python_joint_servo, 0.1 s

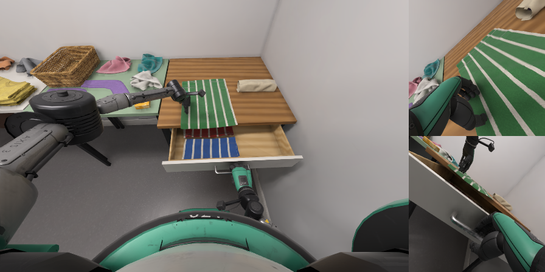R joints -27 29 -32 110 -64 -35 86, 324 -135 713, 42 3 -91, 91 3 42, 16, tips 15 33 124, 22 66 126, 6 62 124, -13 63 122, -28 72 110. L joints 76 17 -100 54 51 -42 58, 661 94 815, 1 0 -100, -100 2 -1, 46, tips 15 -17 125, 22 -77 125, 5 -78 126, -12 -77 122, -28 -79 109. Torso joints 304. Base. Head 0 52. Camera 103 0 1349, 57 0 -82, 0 -100 0
right.servo_j([-0.463, 0.501, -0.558, 1.926, -1.123, -0.607, 1.497])
right.gripper.move(0.016)
right.move_thumb(0.015, 0.033, 0.124)
right.move_index(0.022, 0.066, 0.126)
right.move_middle(0.006, 0.062, 0.124)
right.move_ring(-0.013, 0.063, 0.122)
right.move_little(-0.028, 0.072, 0.110)
left.servo_j([1.329, 0.301, -1.739, 0.942, 0.888, -0.741, 1.016])
left.gripper.move(0.046)
left.move_thumb(0.015, -0.017, 0.125)
left.move_index(0.022, -0.077, 0.125)
left.move_middle(0.005, -0.078, 0.126)
left.move_ring(-0.012, -0.077, 0.122)
left.move_little(-0.028, -0.079, 0.109)
torso.move(0.304)
base.move(0.000, 0.000, 0.000)
head.move(-0.001, 0.899)

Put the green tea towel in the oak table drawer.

right.servo_j([-0.461, 0.499, -0.557, 1.926, -1.123, -0.609, 1.496])
right.gripper.move(0.029)
right.move_thumb(0.015, 0.027, 0.124)
right.move_index(0.021, 0.069, 0.125)
right.move_middle(0.005, 0.070, 0.124)
right.move_ring(-0.012, 0.070, 0.121)
right.move_little(-0.027, 0.075, 0.110)
left.servo_j([1.325, 0.296, -1.739, 0.931, 0.896, -0.738, 1.007])
left.move_thumb(0.015, -0.016, 0.125)
left.move_middle(0.004, -0.078, 0.125)
left.move_ring(-0.012, -0.078, 0.122)
left.move_little(-0.028, -0.080, 0.109)
